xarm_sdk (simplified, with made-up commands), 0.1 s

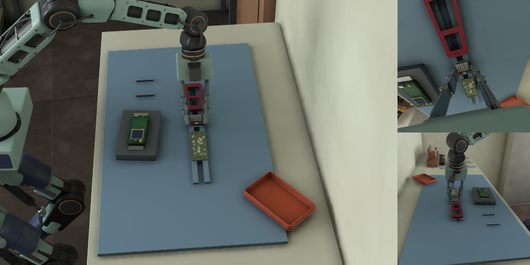R 602 8 45, 1 -27 -96, 100 5 0, 36. Camera 611 -1369 1319, 0 72 -70, 100 -2 -2
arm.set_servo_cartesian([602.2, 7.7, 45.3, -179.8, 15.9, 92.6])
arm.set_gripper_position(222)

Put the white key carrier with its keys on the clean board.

arm.set_servo_cartesian([602.2, 7.7, 50.9, -179.8, 15.8, 92.6])
arm.set_gripper_position(207)
